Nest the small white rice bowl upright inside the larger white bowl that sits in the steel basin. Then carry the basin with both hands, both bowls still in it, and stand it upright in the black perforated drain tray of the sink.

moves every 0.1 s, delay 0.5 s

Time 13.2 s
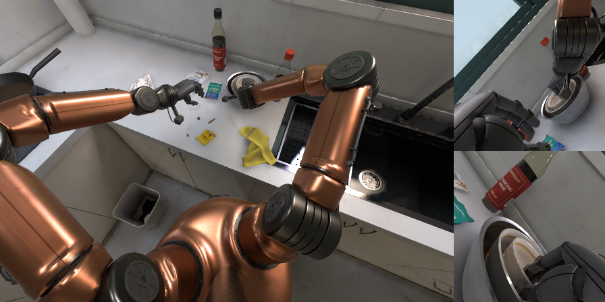C563 R522652402505594533513467593006t514534605i517553608m504552604r492554601e570572329 L476622365530590532445544429020t512477605i518445605m503444605r490444602e406559279

R500487500t498493501i500500498m499498500r501495500 L508503506
R502474501499501501500t497487500i500502498m499499499r501497500 L518507513
R506467509496504505500t497486500m499499500 L527511518
R511468519493508509500t498490499e502483491 L531513522
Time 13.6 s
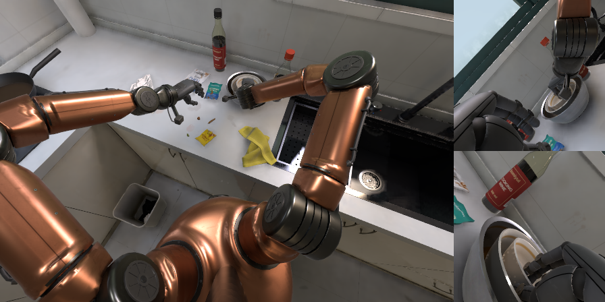C563 R522652402505594533513467593009t515533604i518554607m504557605r489559603e570573329 L476622365530590532445544429020t512477605i518445605m503444605r490444602e406559279

R515473528492510511500t500498500 L534514525
R518481533492510512500t501503500 L535515525
R519488536492510513500 L535514524
R520495537491510512500 L533513523
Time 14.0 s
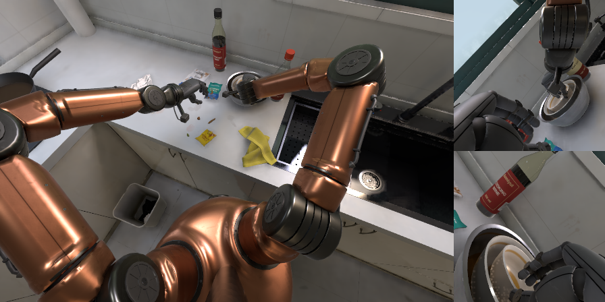C563 R523644404503595530517470594019t512523604i518555605m503555605r490556603e570566327 L483625370530590532444544429020t512477605i518445605m503444605r490444602e412560285

R520502536492510511500 L529512521
R519507533492509511500 L525511518
R516508528493508510500 L520509515
R513506522495506507500 L516506512
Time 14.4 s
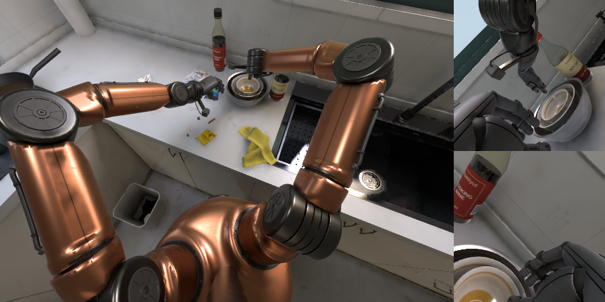C563 R530635417489598519535486593021t512522604i518556605m503555606r490556603e570565327 L498631381530590532445544429020t512477605i518445605m503444605r490444602e426566296

R508503512498504504500 L509503506
hold
L500499499
hold
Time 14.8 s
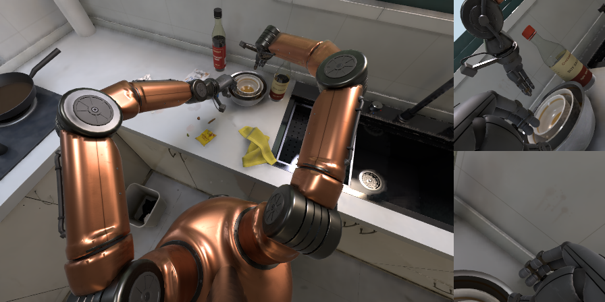C563 R537637431475596509548504588020t513523604i518556605m503555606r490556603e565577333 L509636389530590532445544429020t512477605i518445605m503444605r490444602e438573303

R500502500 L500502500
R499511498 L501511501
R498521496 L502522502
R498526496 L502527502
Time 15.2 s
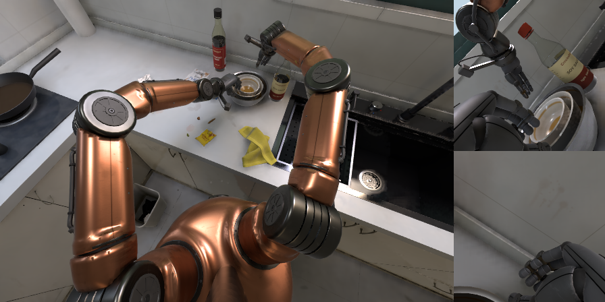C563 R539638434472596509550507586020t513523604i518556605m503555606r490556603e563581335 L511637390530590532445544429020t512477605i518445605m503444605r490444602e440574304

R498525498 L502527501
R499520498 L501521501
R499515498 L501516501
R500508499 L501508501
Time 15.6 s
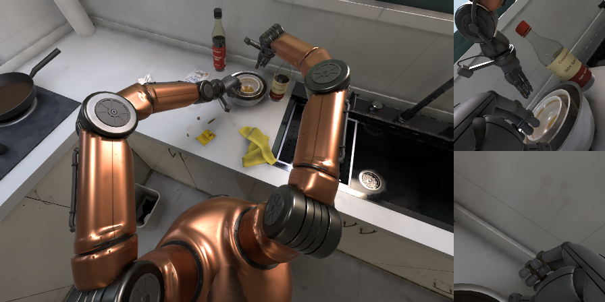C563 R539643433472596509550507586020t513523604i518556605m503555606r490556603e563582335 L512642391530590532445544429020t512477605i518445605m503444605r490444602e441578305

L501505500
L501505500499501501500m500497501
Rt498498501
hold
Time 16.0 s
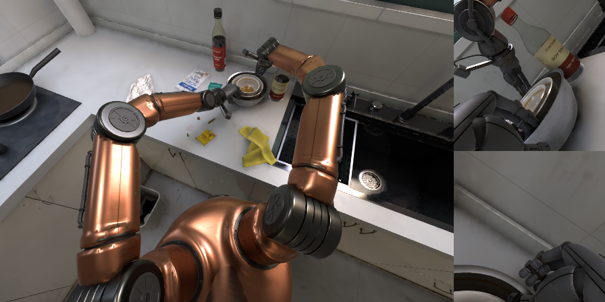C563 R538651433472596509550507586019t513524604i518556605m503555606r490556603e563586336 L512651392530590533445544429019t512477605i518445605m504446605r490444602e441586307

Ri500495500m500494500r500494500 Lt500494500i500505500r500505500
R499504499t499498500 L502504501m500498501
Ri500495500m500494500r500494499 Lt500494500i500501500r500505500
R498504498t499498500i500495500m500494500r500494499 L502503501t500494500m500498501r500500499
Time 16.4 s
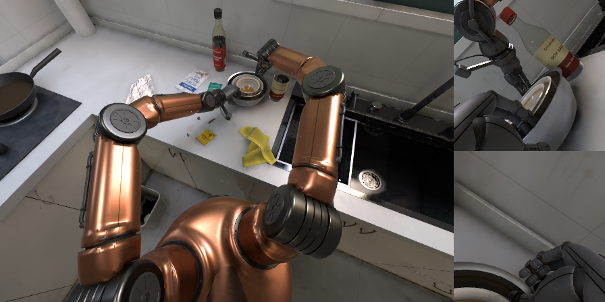C563 R538651433472596509550507586018t514525604i518556605m503555606r490556603e563586336 L512651392530589533445545430020t512477605i518444605m504446605r490444602e441587307

R498504498i500495500m500494500r500494500 L502503502t500494499r500499500
R498504498i500495500m500494499 Lt500494500i500499500
R498504498i500494500m500495500r500495500 L503503501t500495500
R497504497t499499501i500496500m500499500r500494500 L503503502t500496500
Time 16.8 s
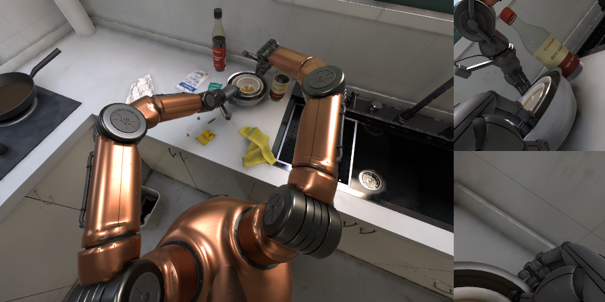C563 R538652433472596509550507586013t514525604i518551605m503550606r490551603e564586336 L512651392530589533445545430013t512472605i518447606m504447604r489447603e441587307

Rt499507499i499496498m500498499 Lt501494497i500505499m500498501r500502499
Rt501516494i499491495m501496497 L502503501t502485492i499511496m500500501r500503499
Rt502525487i498485491m501493495 Lt503476486i499517494m500504499r500504499
Rt502525486i499485491m501492495r501495497 Lt503476485i499515494m500505498r500504499
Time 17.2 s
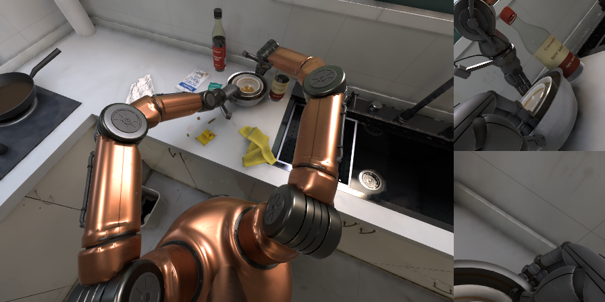C563 R538652432472596509550507586004t514528604i518546606m503543605r490545602e564585336 L513651392530589533445545430006t513466605i518445606m504449603r489446602e442587307

Rt502525487i498483492m500490495r501494497 Lt503477486m500506497
Lt503478487r501503499
hold
Rt502526487i499484492
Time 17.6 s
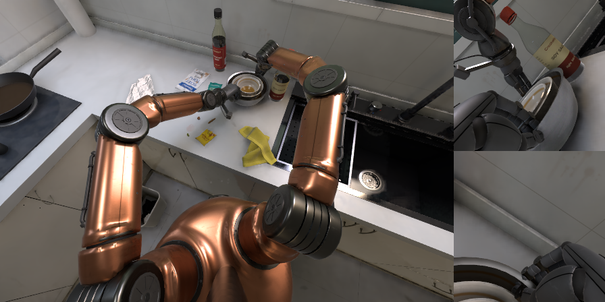C563 R537652431472596509550507586000t514533603i518543605m504542605r490541603e564585336 L513651393530590533444544430000t513461602i517450604m504450603r489449602e442587307

hold
R499501499 L501501501
R497493499 L500493501
R495483498 L498483500
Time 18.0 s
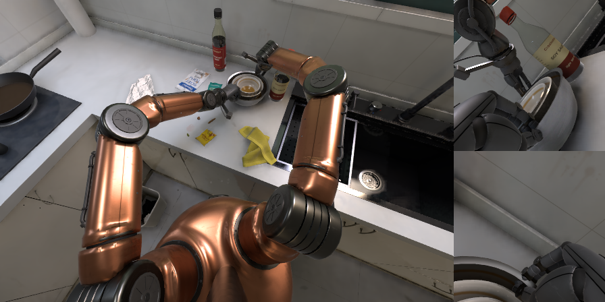C563 R537652431472596509550507586000t514532603i517542605m507541605r490540602e564585336 L513651393530590533444544430000t513461602i516451604m504450603r490450601e442587307

R492469496 L495469497
R491461491m498490494r501495497e505478493 L494461492
R492462480 L494461482
R493468469 L495467472
R495478460500502500500m501492496 L496477463500501500500
R498487454500503500500 L497486458500502500500
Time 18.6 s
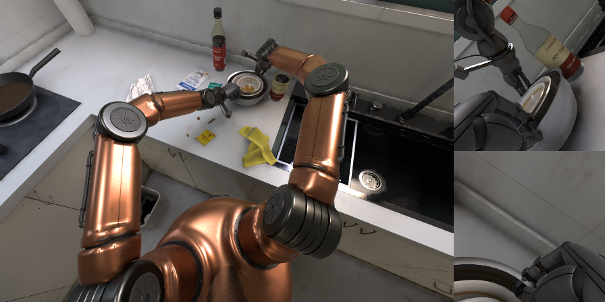C563 R536648430472596508550507586000t514532603i517543605m507541605r490540602e564581334 L512647392530590532444543429000t513461602i516451604m504450603r490450601e441581305

R503494452500503500500 L500492457500503500500
R508495452500503500500e516470473 L505494457500504500500t503478488m500507497r500502499
R515496455499504500500e516473471 L513495459500504499500
R523497458499504500500e514474470 L521496463500503499500
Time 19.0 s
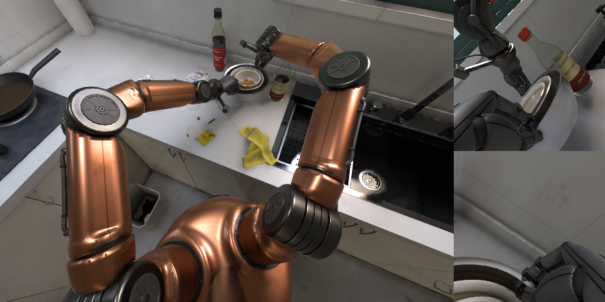C563 R534635421472596509551507586000t514533603i517543605m502541605r490540602e570568327 L509634383530590532444543430000t513461602i516451604m504451603r490450601e436565299

R531499464500503500500e513476469 L529497469500503500500
R537499470500503500500e512479470 L535497474501503500500
R541500476500504500500 L539498480501503500500
R543500479500504500500 L541499484500503500500
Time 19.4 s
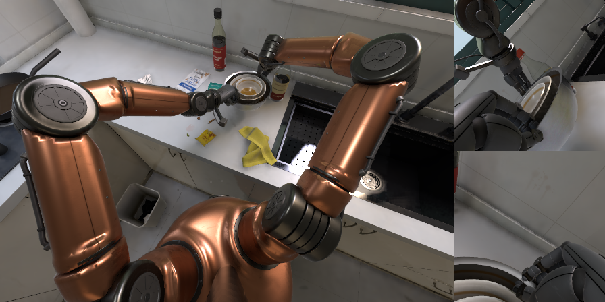C563 R536633402473596510555506584000t514533603i517543605m502541605r490540602e577555316 L510632365531590530440543432000t513461603i516451604m503451603r490450601e433556294

R544501481500503500500 L542499486500504500500
R544501482500503500500 L542499486501503500500
R544501482500503500500 L542499486501503500500
R545501481500504500500e504492481 L543499486501503500500
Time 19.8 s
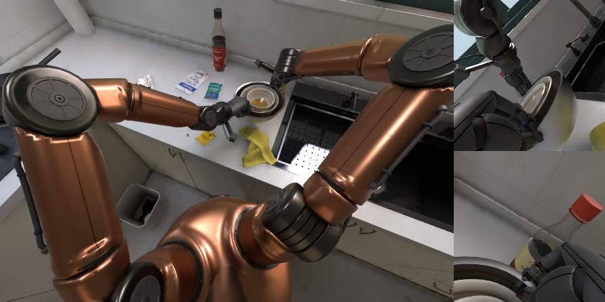C563 R550633388473596511559507581000t514533603i517543605m502541605r490540602e582546304 L522632352533590529438544435000t513462603i516452604m503451603r490451601e442552293

R545500482500504500500e505494482 L543499487501503499500
R545500482500503500500 L542499487501503499500
R544500482500503499500 L542498487500503500500
R544501482500504499500t502525487m503491495 L542499486500503500500
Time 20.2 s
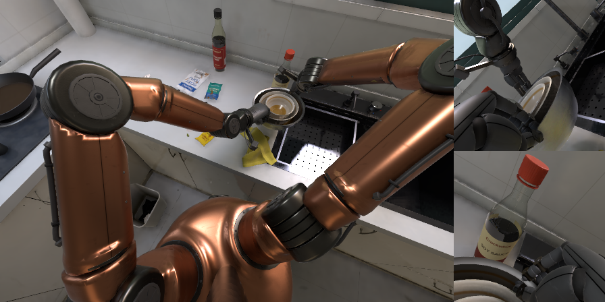C563 R569634380474596513563507578000t514533603i517543605m502541605r490540602e584541294 L539633346534590527434543438000t513462603i516452604m503451603r490451601e457551294

R544503482500504500500 L543501486501504499500
R544507483500503500500 L542506487501504499500t502478488m501507496
R540515484500503500500e516512493 L538513489501503499500
R536523485500504499500 L533521491501503500500
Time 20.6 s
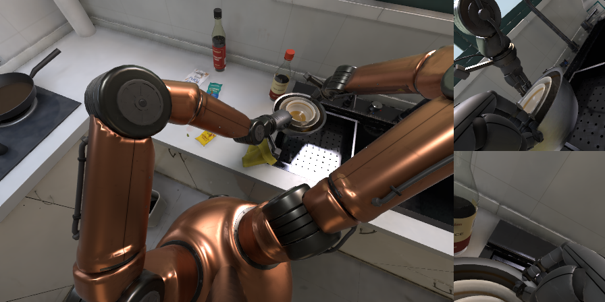C563 R588635372474596514566507574000t514533603i517543605m502541605r490540602e586539288 L557634340535590525431543442000t513462603i516452604m503451603r490451601e471552294

R526531489 L525529493
R516534494 L517532496
R508533497 L509531498
R503529499 L504528500e504527509
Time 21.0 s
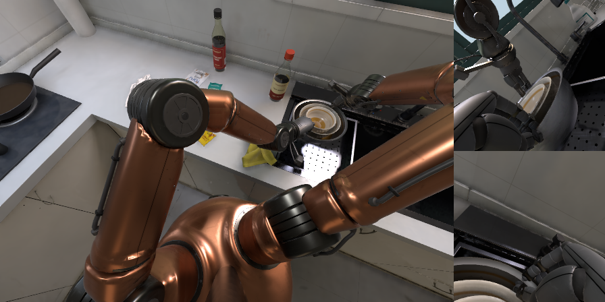C563 R607638365475596515570507571000t513533603i517543605m502542605r490540602e590541284 L574636334537590523428543446000t512462603i516452604m503452603r490451601e484557293

R500524500 L501523501e501523508
R500519501 L501517501
R500511500i500484492m502490494 L501508501
hold
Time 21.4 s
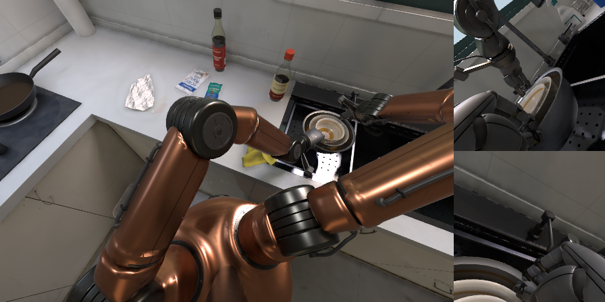C563 R616651361476596515572507569000t513533603i517543605m502542605r490540602e601553282 L583650331537590522427543447000t512462603i516452604m504452603r490451601e492569294

hold
Rm500489493
R500500500 L501498501
R500506500 L501504501t502479489r499501500
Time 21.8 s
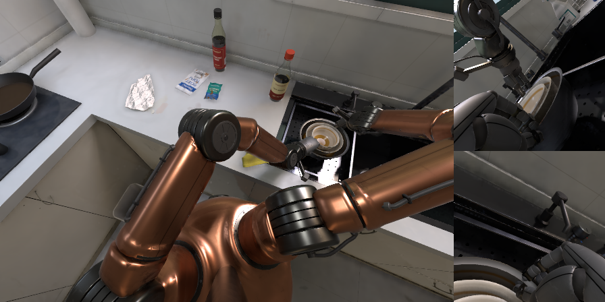C563 R617661361476596515572507569000t513533603i517543605m502542605r490540602e606562281 L583660330537590522427543447000t512462603i516452604m504452603r490451601e493577297

R499512500e508516496 L500510501
R499515500m502490494 L500513501
R500515500 L501512501
R500511500 L501509501
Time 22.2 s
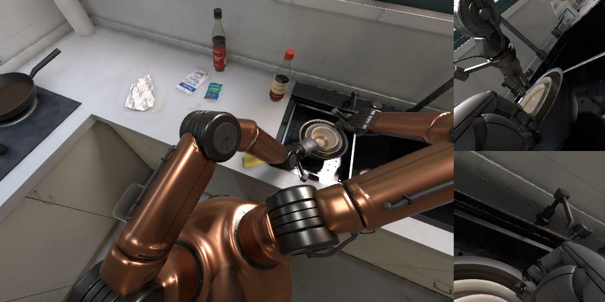C563 R617662361476596515572507569000t514533603i516543605m504542605r490540602e607562281 L583660331537590522427543447000t512462603i516452604m504452603r490451601e493577297

R500508500 L501506501
R500506499 L500503500
hold
L501502501m500508495r500502499
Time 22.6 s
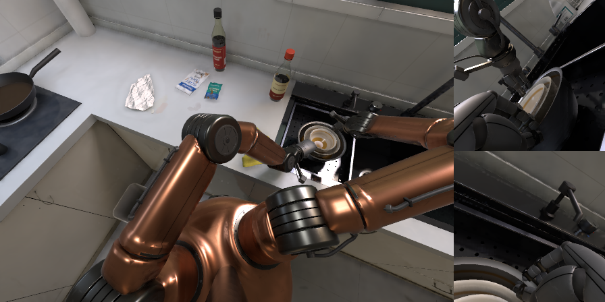C563 R617667361476596515572507569000t514533603i516543605m503541605r490540602e610568280 L583665331537590522427543447000t512462603i516452604m504452603r489451601e494582298

Ri500486493m500489493
hold
R500506500t500515494i500492497m500494497r500497499 Lt501489495i501507497m500505498r500501500
R501505501t500501500i500499500m500499500r500499500 L500502500t500499500i500501500m500501500r501500500
